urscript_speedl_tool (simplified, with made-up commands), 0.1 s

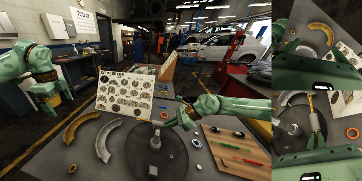R 161 384 307, -62 77 16, 24 0 97, 9. L -330 259 316, 0 100 1, -11 -1 99, 110. Base. Head 14 31. Camera 1345, 0 51 86, 100 0 0

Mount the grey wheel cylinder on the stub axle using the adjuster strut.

right: speedl(in_tool([-0.015, -0.001, 0.011, -0.03, -0.08, 0.03]), a=5)
right: rq_move(255)
left: speedl(in_tool([0.000, 0.000, 0.000, 0.00, 0.00, 0.00]), a=5)
left: rq_move(0)
set_base([0.000, 0.000, 0.00])
set_head([0.00, 0.00])
